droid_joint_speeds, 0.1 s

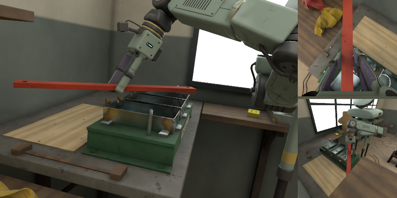R joints -89 107 63 123 -92 -95 107, 637 201 181, 38 28 -88, 59 -81 0, 30. Torso joints 617. Base. Camera 405 762 289, 25 -94 -23, -96 -28 9

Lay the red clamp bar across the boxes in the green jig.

[0.26, 0.32, -0.02, 0.24, -0.22, -0.25, -1.23, 0.89, -0.004, 0.000, 0.000, 0.00]
